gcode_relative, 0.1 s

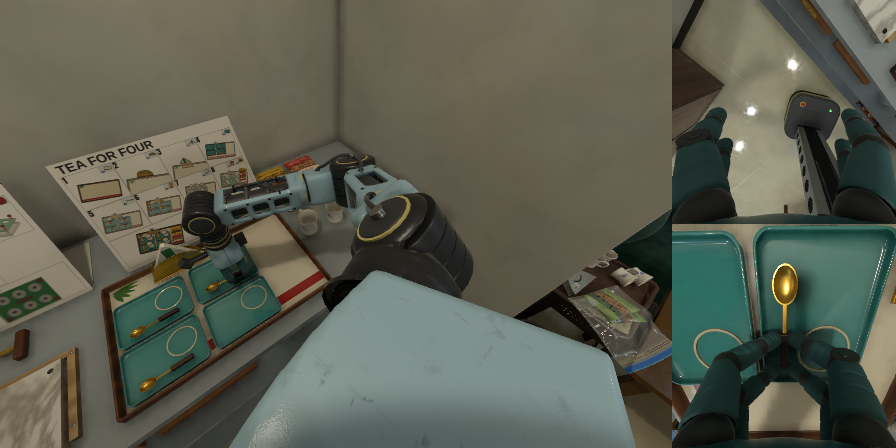R 450 -271 833, 0 0 -100, 86 -51 0, 6, tips 19 -10 131, 19 12 131, -19 11 131, -19 -11 131. L 347 331 1031, 0 0 -100, 22 -98 0, 112, tips 19 66 131, 19 -66 131, -19 -66 131, -19 66 131. Base. Head -67 49. Camera 84 -71 1399, 26 -60 -75, -92 -40 0

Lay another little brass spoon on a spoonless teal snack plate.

T1 G91 G1 X-0.1 Y-0.2 Z-1.9 A0.0 B0.0 C0.0 S0.0
